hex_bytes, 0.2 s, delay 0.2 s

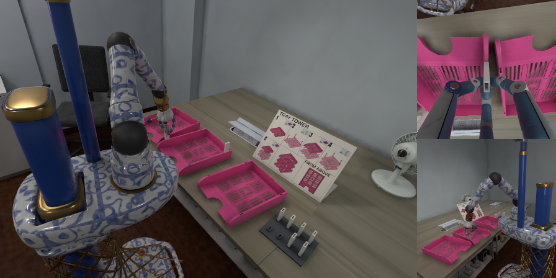R -152 714 1101, 16 98 11, -9 -9 99, 7, tips 0 -12 146, 11 6 145, -9 5 145. Base. Camera 822, 5 56 83, 100 -10 0

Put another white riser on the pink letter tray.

7F57FE7F3800800800EA28007E78028118168047E8810802800800800
